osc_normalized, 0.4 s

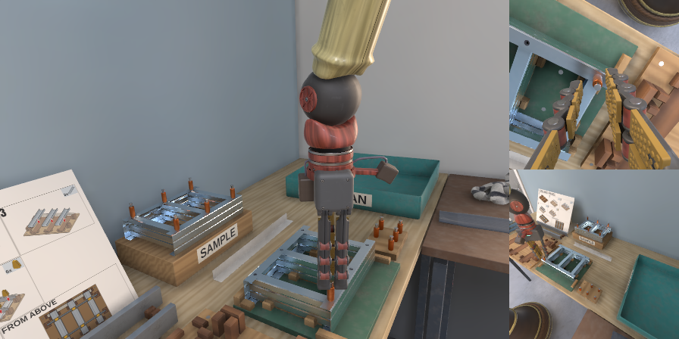R 350 -348 104, 0 0 -100, -16 99 0, 26. Base. Camera 341 145 431, 23 -93 -30, -97 -22 -7

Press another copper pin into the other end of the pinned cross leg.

[-0.239, -0.461, 0.073, 0.000, 0.000, 0.000, 0.60, 0.000, 0.000, 0.000]
